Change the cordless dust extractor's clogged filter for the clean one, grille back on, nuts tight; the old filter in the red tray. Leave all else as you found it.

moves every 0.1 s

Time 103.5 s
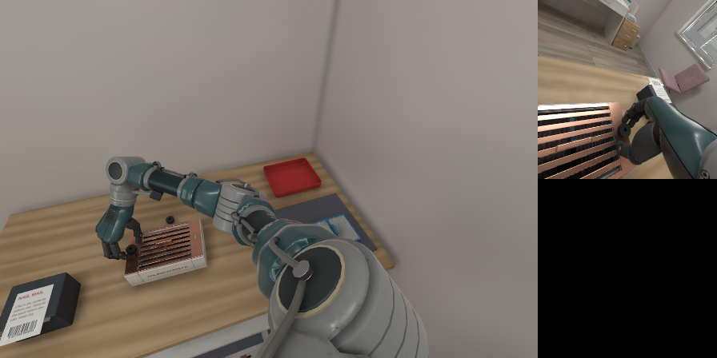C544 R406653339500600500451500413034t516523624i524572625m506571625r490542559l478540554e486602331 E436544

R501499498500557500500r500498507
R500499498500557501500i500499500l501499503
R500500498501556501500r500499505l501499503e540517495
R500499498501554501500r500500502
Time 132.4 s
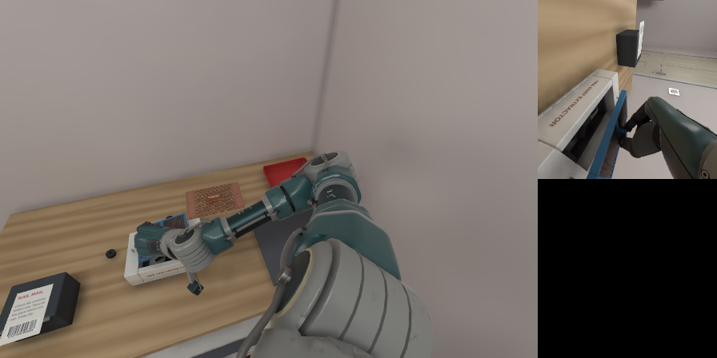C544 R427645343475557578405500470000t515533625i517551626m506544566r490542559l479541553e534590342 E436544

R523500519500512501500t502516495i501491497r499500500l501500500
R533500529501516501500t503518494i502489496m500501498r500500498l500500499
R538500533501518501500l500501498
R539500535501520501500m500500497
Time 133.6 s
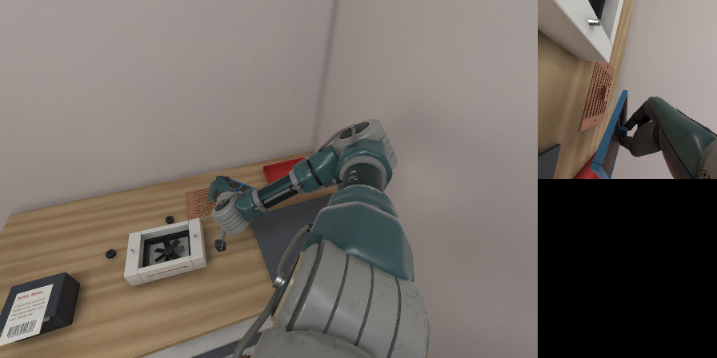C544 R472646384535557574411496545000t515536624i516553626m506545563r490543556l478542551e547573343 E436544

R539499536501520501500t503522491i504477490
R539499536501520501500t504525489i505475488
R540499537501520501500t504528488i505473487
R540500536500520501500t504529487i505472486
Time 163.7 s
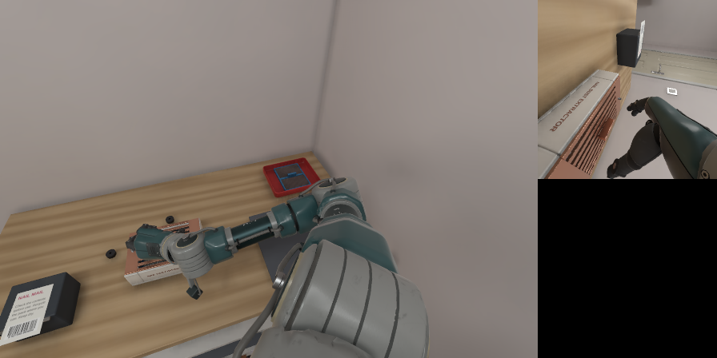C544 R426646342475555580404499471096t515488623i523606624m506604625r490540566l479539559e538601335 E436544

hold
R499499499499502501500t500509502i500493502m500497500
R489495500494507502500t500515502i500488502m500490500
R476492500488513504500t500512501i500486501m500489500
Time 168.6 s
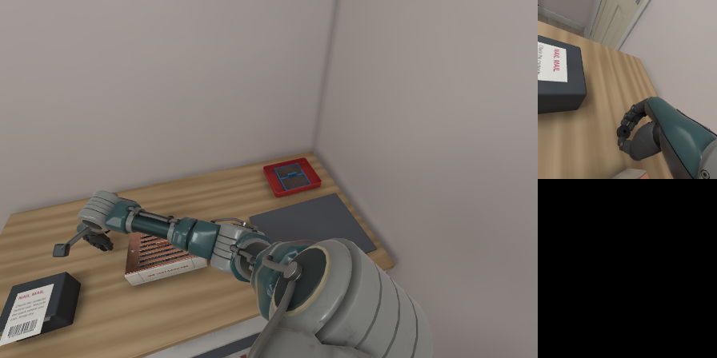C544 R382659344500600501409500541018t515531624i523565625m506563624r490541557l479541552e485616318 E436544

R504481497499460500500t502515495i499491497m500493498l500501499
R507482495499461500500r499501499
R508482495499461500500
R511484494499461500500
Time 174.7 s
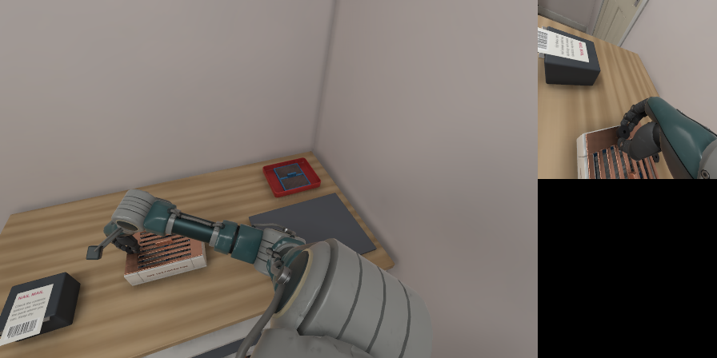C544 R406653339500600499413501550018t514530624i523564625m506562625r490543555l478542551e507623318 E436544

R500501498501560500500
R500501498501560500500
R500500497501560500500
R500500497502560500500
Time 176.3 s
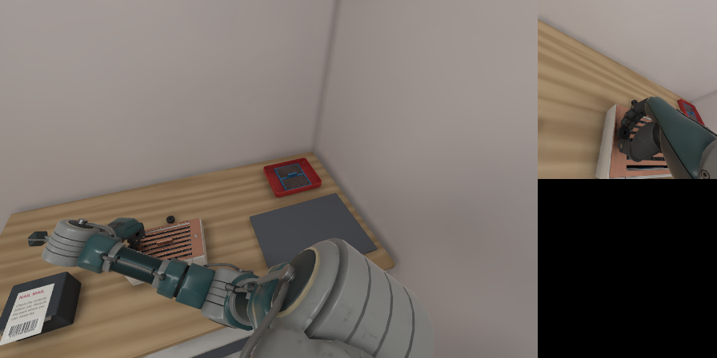C544 R406653339500600500496500600024t514527624i523567625m506566625r490543555l478542551e483628297 E436544

R502501500500445500500t501494500i500505500m500507500r500498504l500498504e548505530
R501500500499443500500i500503500l500499503
R501500500499443500500m500502500r500498506l501498505
R500500500499443501500t501500500r500500504l500500503
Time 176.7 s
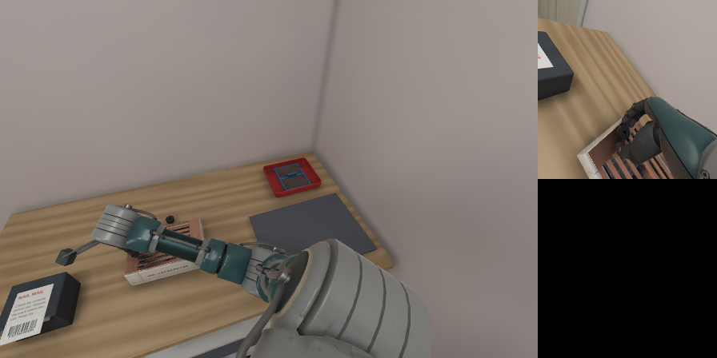C544 R406653339501600500426501567034t514522624i523571625m506572625r490541561l478540555e501628309 E436544

R500500500499442501500r500500503l500500503
R500499500499442501500r500500502l500500502
R500498500499443500500r500500502
R500498500499443500500r500500502l501500501
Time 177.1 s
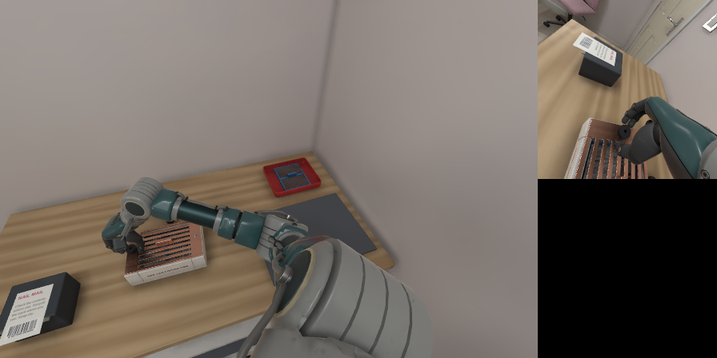C544 R406653338501600501400501494034t515522624i523571625m506572625r490541564l478540558e508619323 E436544

R500498500498443500500r500500502l501500501
R500499500498442501500
R499498499498442501500r500499501
R499498498499442500500l500499501
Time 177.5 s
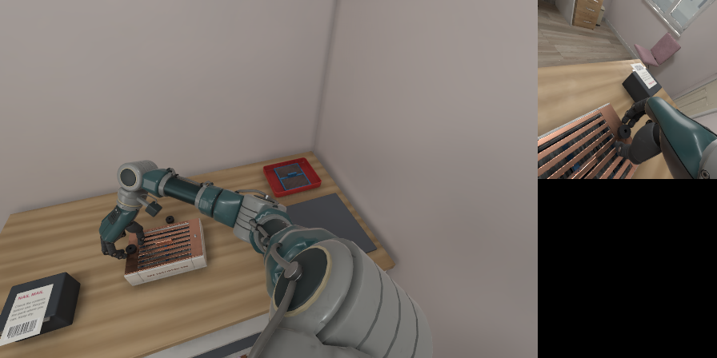C544 R406653339500600500435500424034t515522624i523571625m506572625r490540566l479540559e496609329 E436544

R500497498499443500500
R500498498499443500500
R501498498500443500500
R501498498500445500500
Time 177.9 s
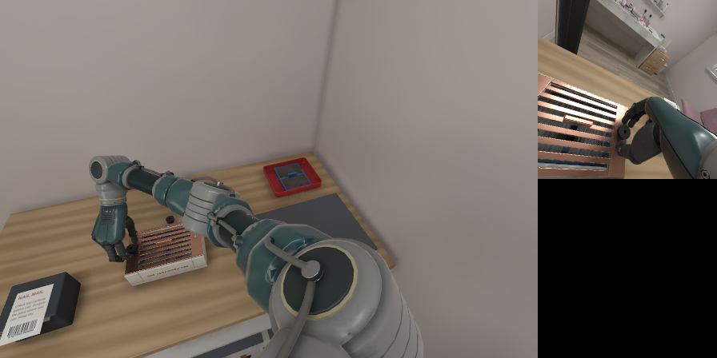C544 R406653338499600500499500400034t515522624i523571625m506572625r490540566l478539560e473596327 E436544

R501497499500463499500
R502497499501484499500
R503499499
hold
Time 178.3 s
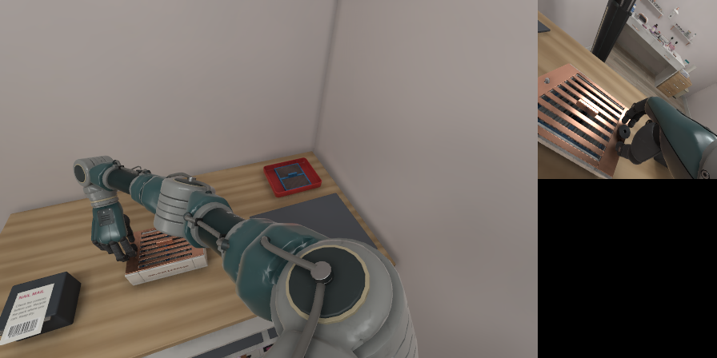C544 R406653339500600500532500405034t515522624i523571625m506572625r490540566l478539560e463589323 E436544

R501499498500500500500t500502500i500498500m500498500
R501499497500501500500t500505500i500495500m500496500
R502498497500502500500m500496500
Rt500505500i500495500m500496500
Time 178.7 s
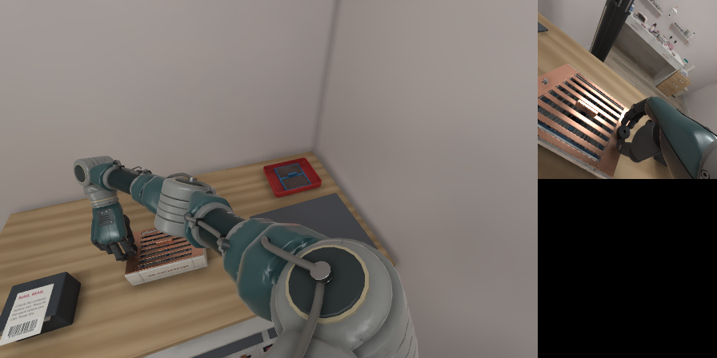C544 R406653339500600500531500405027t515526624i523567625m506568625r490540566l478539560e463590323 E436544

R502499498500502500500t500504500i500495500m500496500
R502499498t500504500i500495500m500496500
R502499498500503500500t500504500i500501500m501500500
R501499499500505500500t500502499i500498499m500499499
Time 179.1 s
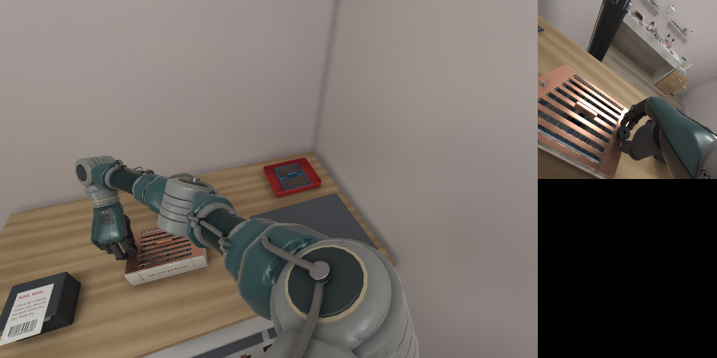C544 R406653339500600500528500404021t515529625i524565626m506566625r490540566l478539560e464590323 E436544

R501499499501510500500t501508498i499495499m500497499r500501498l501500498
R501500498501526500500t501512496i499492498m500493498r500500497
R501501498501544500500t501513496i499491497l501501497
R501501499500554501500t501513496m500493497r500500497
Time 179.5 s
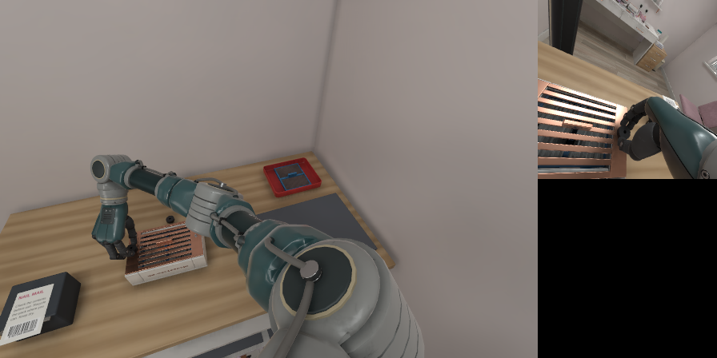C544 R406653339501600500485500401019t515531624i524563625m507565625r490540563l479539557e474597327 E436544

R501501500501557501500i499492498r500500497l501500497
R501501500501558500500r500500497l500500498
R501501500501558500500m499493498r500500497l500500498
R500502500501557501500t502513497i498492498r500500497l500500498
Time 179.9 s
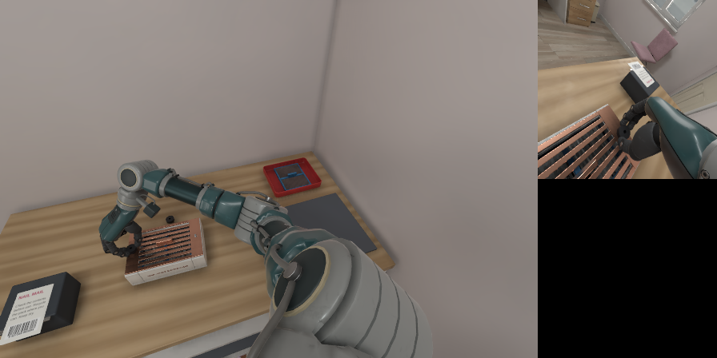C544 R406652339501600500425501434019t515531624i525563625m506565625r490540560l479540555e497610329 E436544

R500502500501557501500
R500502500501557501500t502513496r500501498l500501498
R500502500501558500500
R500502500501558500500
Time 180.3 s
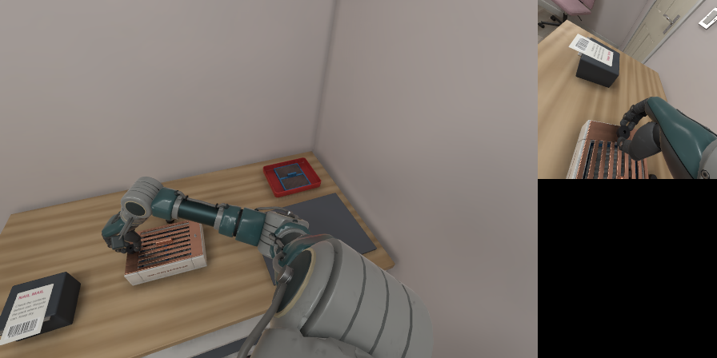C544 R406652339501600499401501517018t516530624i524563625m506564625r490541558l479540552e509617325 E436544

R500502500501558500500r499501499l500501499e489527467
R501501500502557500500
R501501500502558500500
R501501500502558499500t501515496m500496499r500501499l500501499
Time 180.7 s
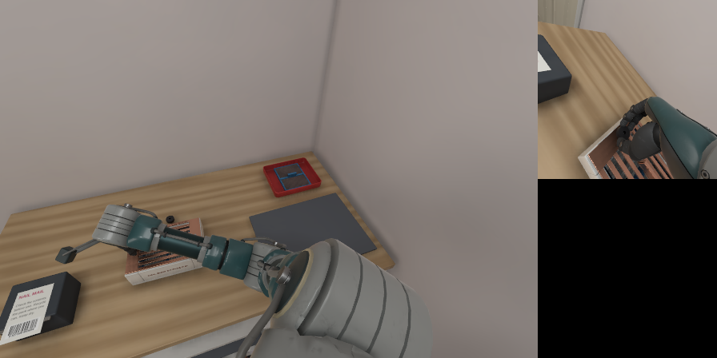C544 R406652339499600499443500582019t516529624i524562625m506563625r490541557l478541551e502627312 E436544

R501501499501558499500
R501500499501557499500
R501500499501555499500
R501500498501538498500
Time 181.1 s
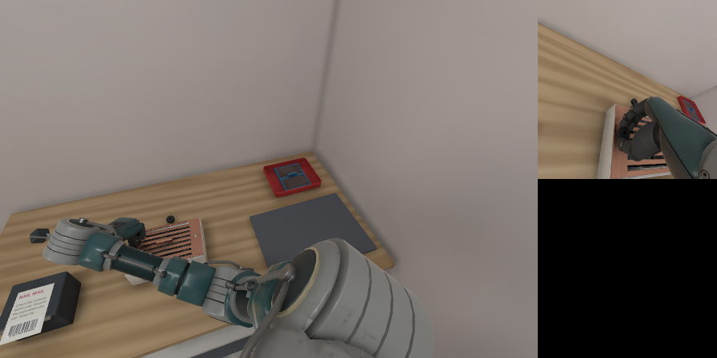C544 R406653339498600499516501599019t515529624i524562625m506564625r490542556l478542551e483628298 E436544

hold
hold
hold
Rt503512497i499495498r500501500
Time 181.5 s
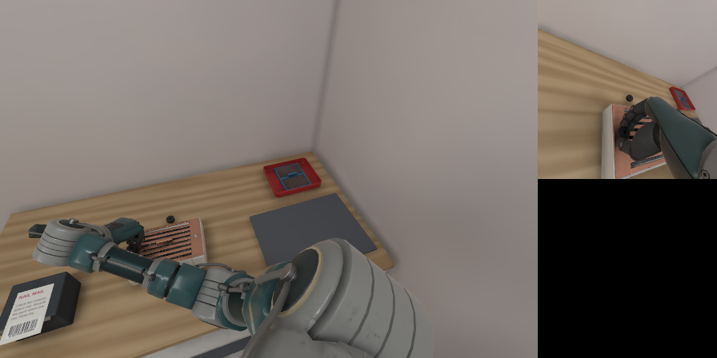C544 R406653339500600500523500597019t515530624i524562625m506564625r490542556l478542551e479627296 E436544

R501499498500497499500t501504499i499498499m500498499
R501499498500494500500t500499500i500501500m500501500r500499500
R501499498500488500500t499499500r500499500e511502508
R501499499500472500500t499498500i500501500m500502500
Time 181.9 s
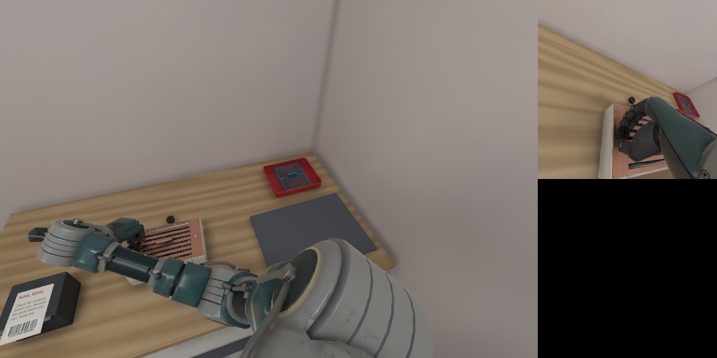C544 R406652339500600500510500599022t515528624i524564625m506565625r490542556l478542551e481627297 E436544

R501500500500455500500t499498500i500502500m500503500
R502500500500445500500t499495500i500506500m500505500r500500501l500500501e548502530
R501500499500442500500t500495500i500507500m500505500r500500503l500498504
R500499499499442500500t500496500r500499503l501497504
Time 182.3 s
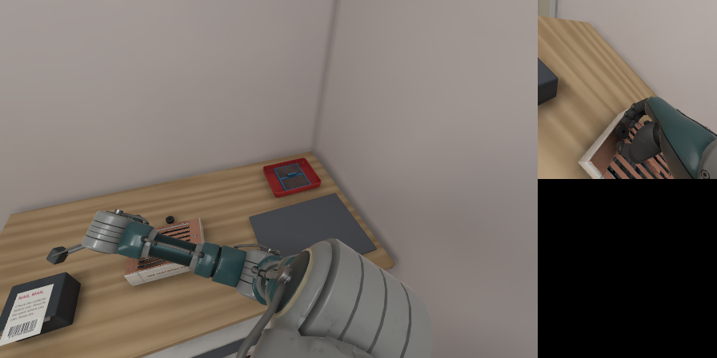C544 R407653339501600500448500586031t515524624i524569625m506570625r490542557l478542552e498628308 E436544

R499499499499442500500r500499507l500499503
R500499500499442501500l501498503
R500499499499442501500l501498503
R500498500499442501500i499500500r500500502l501499503
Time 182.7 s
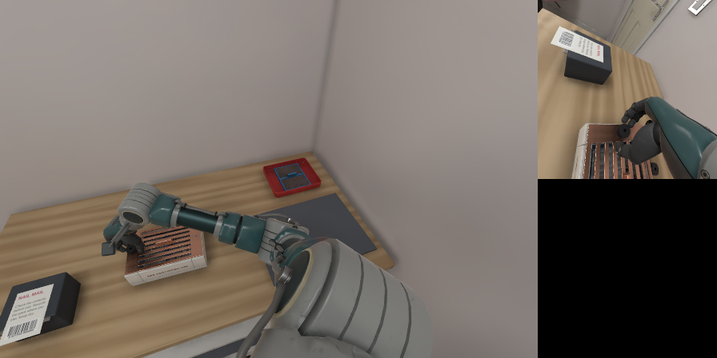C544 R406653339501600500401501512035t515522624i524572625m506571625r490541564l479538557e509620322 E436544

R499498500499442501500r500500502
R499498500498442501500
R499497499498442501500l500500501
R499497498498442501500l500500501
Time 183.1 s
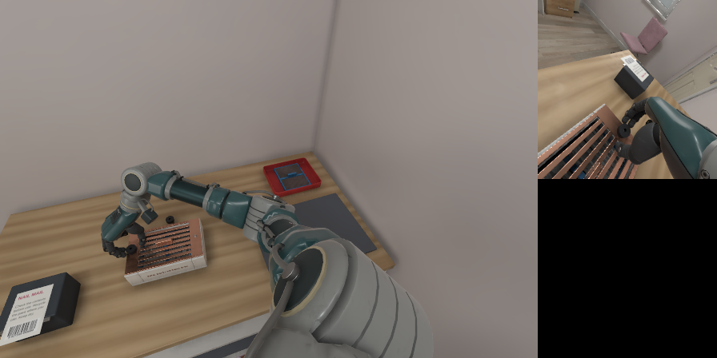C544 R406653339501600500416501445035t515522624i523572625m506571625r490541566l479539558e501610330 E436544

R499498498499442501500
R499498498499442500500
R500497498500443500500
R500497498500443500500
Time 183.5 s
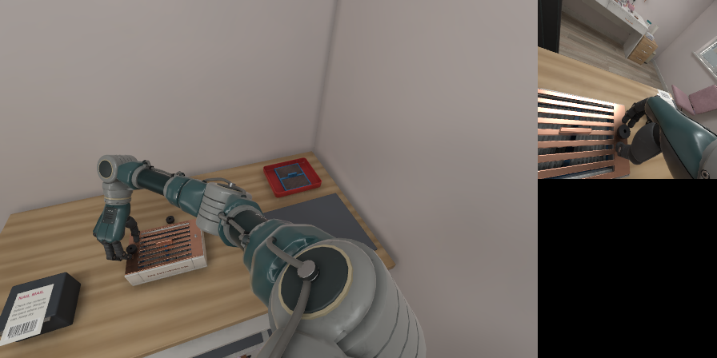C544 R406653339500600500491500400035t515522624i523572625m506571625r490541566l479539559e479599329 E436544

R501498498500446500500
R501497498500465499500
R502498498501486499500
R503499499
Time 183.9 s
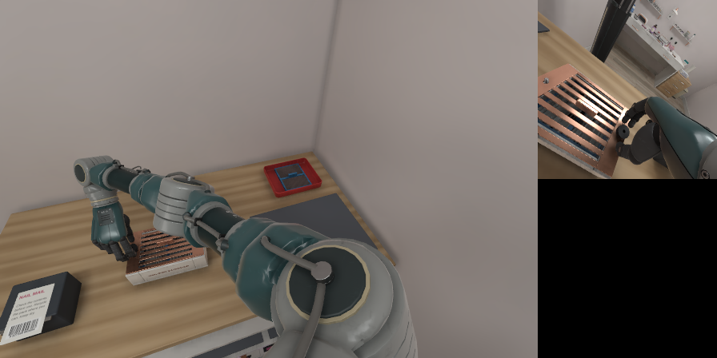C544 R406653339500600500532500405035t515522624i523572625m506571625r490541566l479539559e463589323 E436544

hold
R501499498500500500500
hold
Rt500505500i500495500m501495500
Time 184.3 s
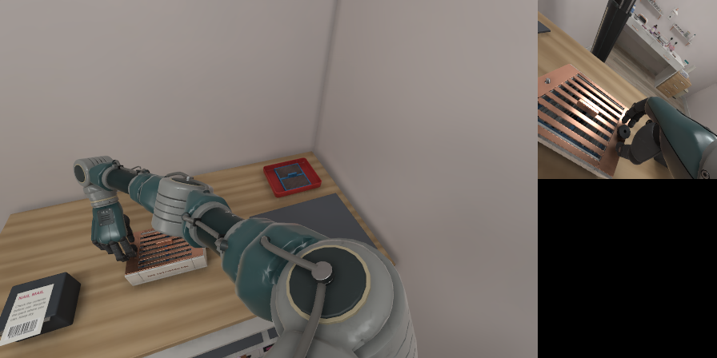C544 R406653339500600500532500405035t515522624i523572625m506571625r490541566l479539559e462589322 E436544

R503499498501502500500
Rt500505500i500495500m500495500
R503500498500502500500t500505500i500495500
R502500498500502500500t500504500i500497500m499500500
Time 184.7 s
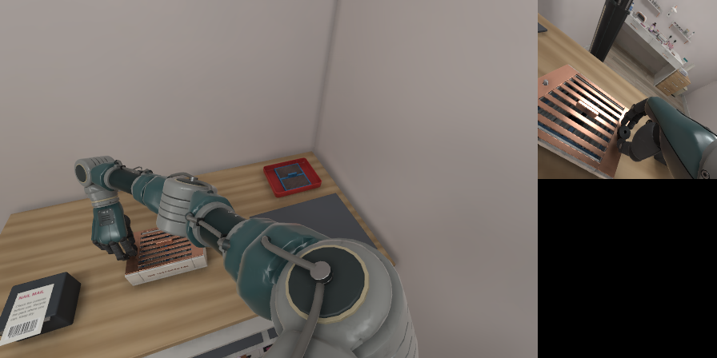C544 R406653339500600500530500405023t515528624i524566626m506567625r490541566l479539559e464590323 E436544

R502500498500502500500t500504500i500500499m500501500
R502499499500504500500t500504500i500501500
R502499499500507500500t501503499i500496499m500497499
R502500498501519500500t501508498i499492499m500494498r500500498l500501499
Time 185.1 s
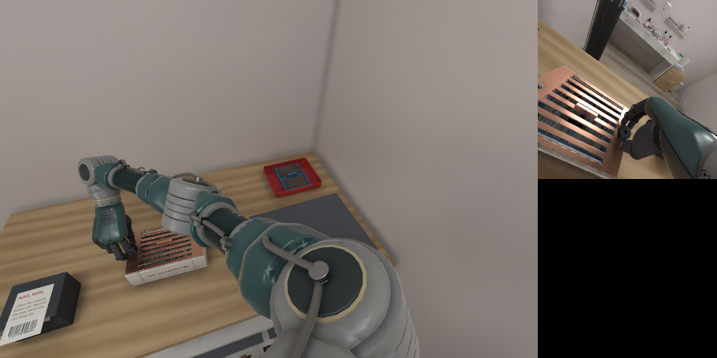C544 R406653339500600500522500402021t514531624i524566625m506567625r490541566l479539559e466591324 E436544

R501501498501537500500t502512496i499490498m500491497r500500497l501500497
R502501499501551500500t502513496m500493498l501501497
R501501499500557501500t503514496i499491498r500500497
R501501499500557501500t503513496r500500497l501501498
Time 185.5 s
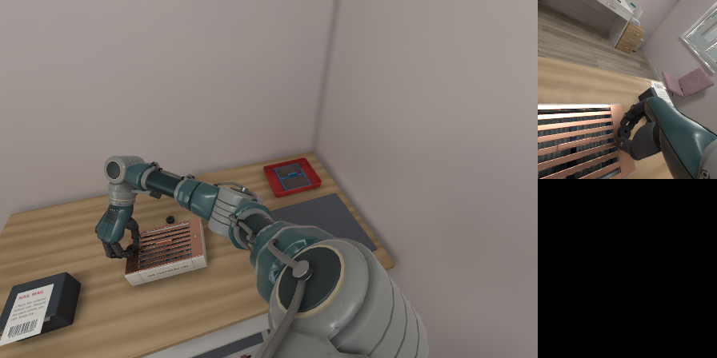C544 R406653339500600500454500411019t514531624i524565626m506565625r490541562l479540556e484603329 E436544

R501501500501557501500l500500498
R501502500501557500500r500500497l500500498
R501502500501556500500
R500502500501555501500r500501497l500501498
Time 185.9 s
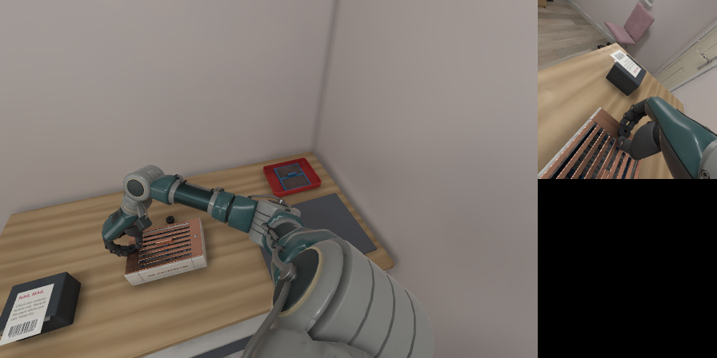C544 R406653339501600499405501468018t515532624i525565626m506565625r490541559l479540554e504612329 E436544

R500502500501555501500
R501502500501556500500
R500501500501556500500r499501498l500501499
R500501500502557500500
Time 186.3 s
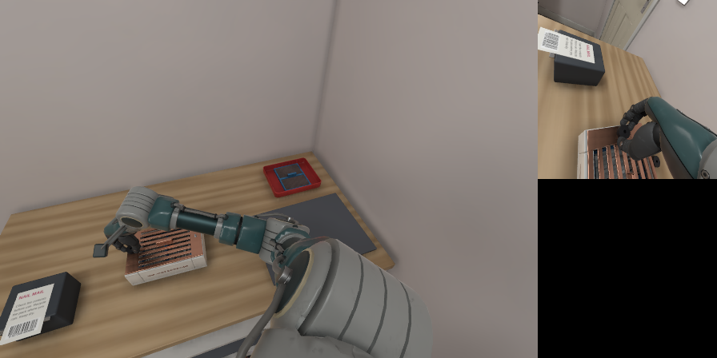C544 R406653339500600499410500543019t516531624i525564626m506564625r490542557l478541552e509620323 E436544

R500501500502558500500
R501501500502558499500
R501500500501558499500
R501500500501558499500t501514496i498492497m500497499r500501499l500500499
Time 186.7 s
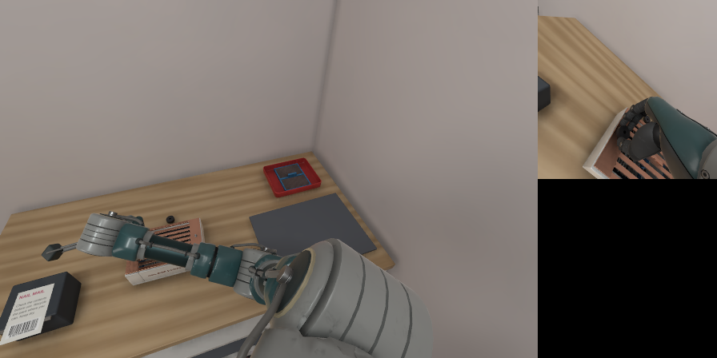C544 R406653339499600499458501591019t516530624i525564626m506563625r490542556l478541551e497628309 E436544

R501500500501558499500
R501500499501549498500
R501499499501529498500
R502499499
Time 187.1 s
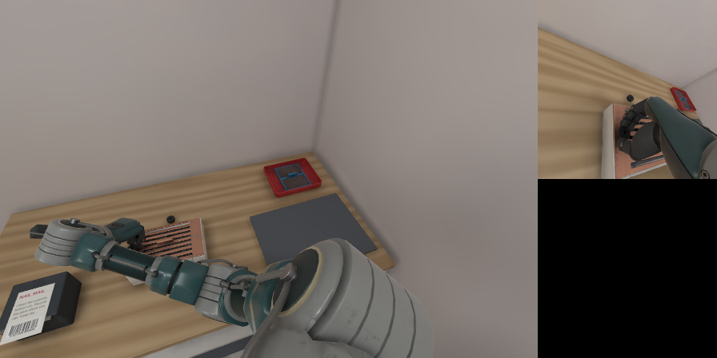C544 R407653339500600499523501597019t515530624i524563625m506563625r490543556l478541550e480626298 E436544

hold
hold
R501499499501499500500t501509498i499496499m500499500
R501499499501497500500t500502500i500499500m500499500
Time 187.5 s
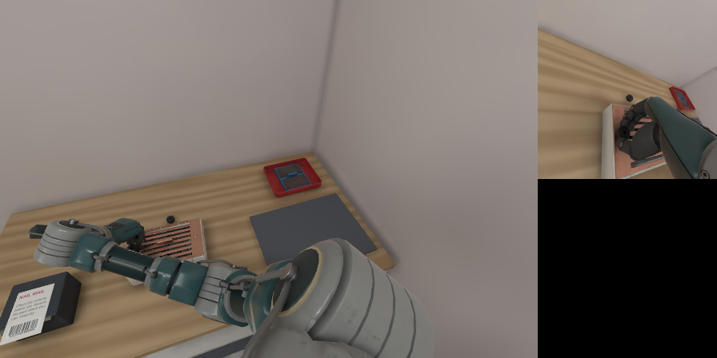C544 R407653339500600500523500597019t515529624i524564625m506563625r490543556l478541550e480626298 E436544

R501498499500494500500t500499500i500501500m500501500
R501498498500488499500t500499500i500501500m500502500
R501500499500472499500t499499500i500502500m500503500e525504517
R501500499500454500500t499498500i500503500m500503500
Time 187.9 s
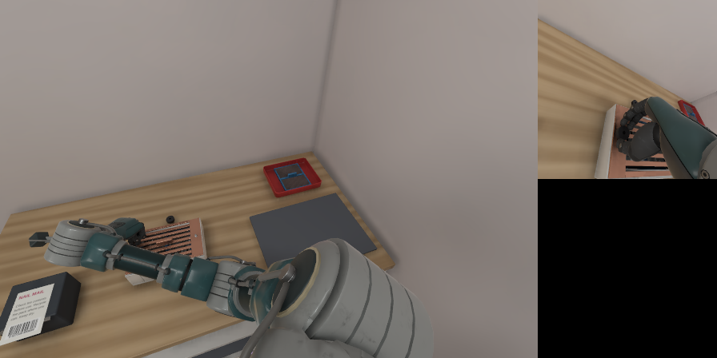C544 R407653339500600500495500600024t515527625i524566625m506566625r490543556l478541550e485627301 E436544

R502500500499444500500t499495500i500506500m500505500r500498502l500499502
R501500499499442500500t500495499m500505500r500499503l500499503
R500500499500442500500i499503500r500498507l501498506e543486537
R500500499500442500500t500499500l501498505
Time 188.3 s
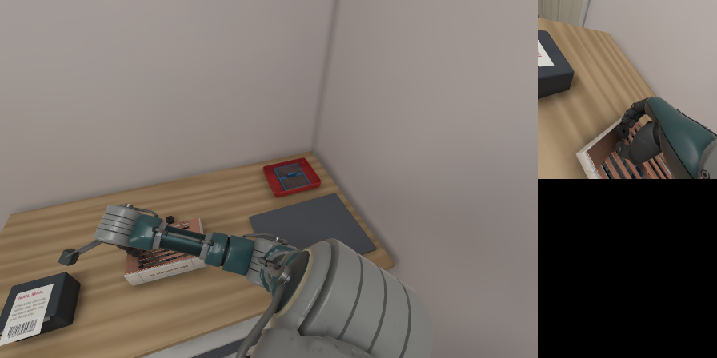C544 R407653339501600500432501573034t515522624i524571625m506570625r490541559l478540554e503626313 E436544

R500499499499442500500l501500502
R500499499498442501500r500500502l500500502
R500498500498443501500r500500502
R500498500499444501500r500500502
